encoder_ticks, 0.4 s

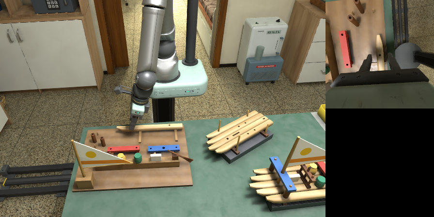R joints 2 20 -14 137 -35 23 108, 368 -160 63, -1 -32 -95, -100 3 0, 46. Torso joints 492. Camera 1148 -72 780, -77 4 -64, 7 100 -3
2071,2274,1883,3604,1652,2310,3282,46,492

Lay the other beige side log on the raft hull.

2050,2327,1857,3607,1626,2257,3320,46,492
